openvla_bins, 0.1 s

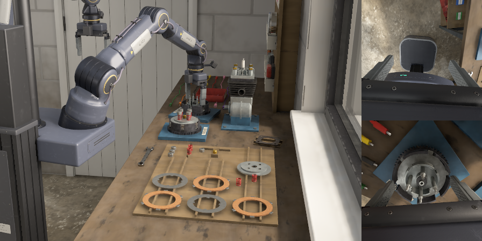R 63 -92 2182, 0 95 31, 50 27 -82, 110. L -348 -266 2014, 0 95 31, 94 11 -31, 110. Base. Camera 668, 0 -95 -31

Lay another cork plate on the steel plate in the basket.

128 123 127 128 128 128 255 128 128 128 128 128 128 255 128 128 128
